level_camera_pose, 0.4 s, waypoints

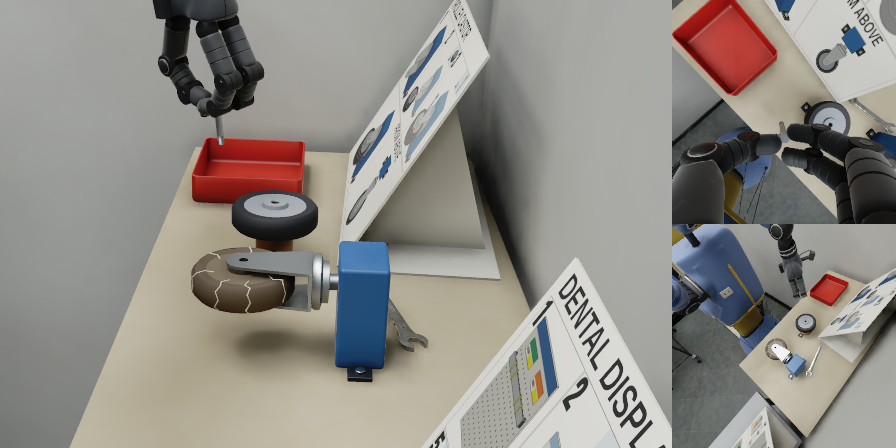R -130 326 1101, 16 99 5, 71 -8 -70, 2, tips 0 -14 158, 15 12 160, -15 8 158. Base. Camera 494, 2 39 92, 100 -4 0
R467582525516599505571492430002t500500500i500500500m500500500 B500500500

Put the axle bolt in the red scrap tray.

R463586548519598509570493429000t500503498i500495498
